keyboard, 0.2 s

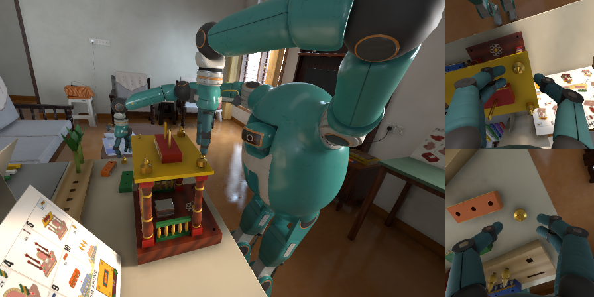R -444 472 946, 1 100 0, 12 0 99, 57, tips 0 -38 145, 12 36 146, -12 37 147. L -25 196 490, 0 100 0, 10 0 -99, 46, tips 0 32 146, 12 -31 146, -12 -31 147. Base. Camera 539, 5 38 92, 99 -12 0

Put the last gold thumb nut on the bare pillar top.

R> a1 f4 x1 thumb 0 3 0 index 0 -3 0 middle 0 -3 0
